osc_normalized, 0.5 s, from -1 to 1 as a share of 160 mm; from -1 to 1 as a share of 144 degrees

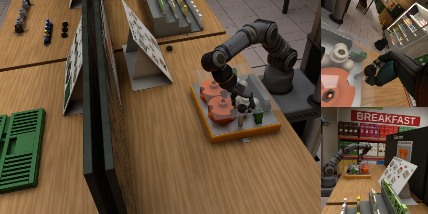R 372 308 141, 0 0 -100, -82 57 0, 30, tips 13 18 104, 18 62 106, 3 60 105. Base. Camera 757 1114 949, -9 -74 -67, -98 19 -8

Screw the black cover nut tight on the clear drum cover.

[-0.009, 0.000, 0.000, 0.001, 0.000, -0.344, 0.40, 0.001, -0.002, 0.000, 0.000, 0.000, 0.000, 0.000, -0.038, 0.000, 0.000, 0.000, 0.000]
